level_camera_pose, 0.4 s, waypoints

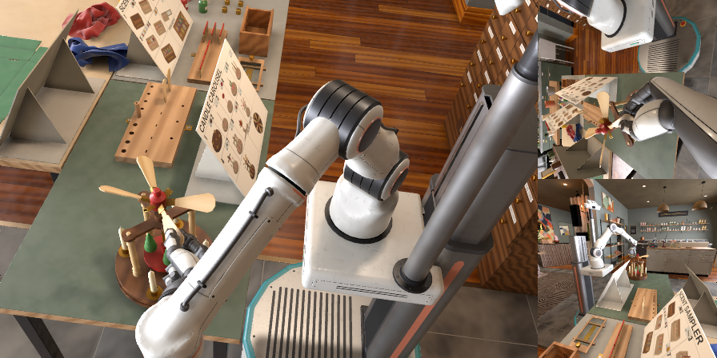R -119 793 552, -51 16 85, 62 74 24, 0, tips 23 58 176, 31 80 177, 6 77 175, -14 57 94, -30 56 85. Base. Camera 1059, 6 74 67, 100 -9 0
R470698388449516585562574524000t500500500i500500500m500500500r500500500l500500500 B500500500

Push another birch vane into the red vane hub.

R469695391451535580568572511000t500504498i499497499m500498499l500500499
